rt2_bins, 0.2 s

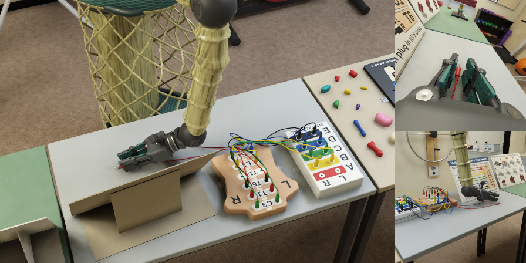R 322 -620 30, -71 -62 -35, -66 75 -1, 20. Camera 1133 -1498 1464, -35 57 -74, 86 50 -2

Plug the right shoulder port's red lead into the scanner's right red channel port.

0 128 128 128 128 128 128 255
